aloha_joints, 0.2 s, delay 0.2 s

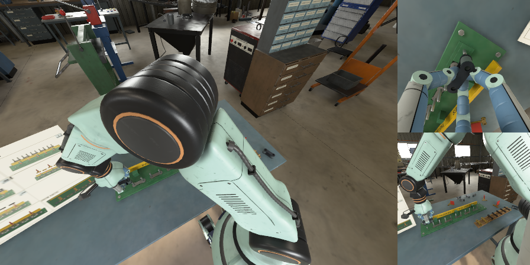R joints -47 27 100 -13 45 56, 350 371 77, 7 0 -100, 100 -1 7, 0, tips 0 -14 145, 5 2 146, -5 2 145. Torso joints 261. Base. Head -28 52. Camera 40 175 642, 54 -29 -79, -47 -88 0
[-0.821, 0.478, 1.741, -0.230, 0.778, 0.984, 0.00, 0.000, -0.014, 0.145, 0.005, 0.002, 0.146, -0.005, 0.002, 0.145, 0.261, 0.000, 0.000, 0.000, -0.489, 0.907]

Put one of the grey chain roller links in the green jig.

[-0.819, 0.482, 1.748, -0.237, 0.763, 0.988, 0.04, 0.000, -0.001, 0.138, -0.014, -0.008, 0.132, 0.013, -0.008, 0.132, 0.261, 0.000, 0.000, 0.000, -0.489, 0.907]
